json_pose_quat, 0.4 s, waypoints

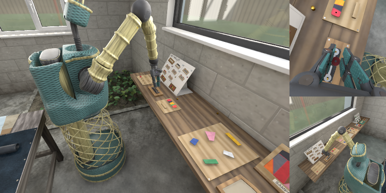R 624 -123 94, -2 -41 -91, -100 5 0, 22. Base. Camera 32 -1070 733, 36 74 -57, 90 -44 1
{"arm": {"position": [0.624, -0.123, 0.094], "rotation": [0.154, 0.674, -0.708, 0.144], "gripper": 0.022}, "base": [0.000, 0.000, 0.000]}

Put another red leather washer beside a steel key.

{"arm": {"position": [0.624, -0.150, 0.086], "rotation": [0.160, 0.661, -0.719, 0.142], "gripper": 0.018}, "base": [0.000, 0.000, -0.001]}
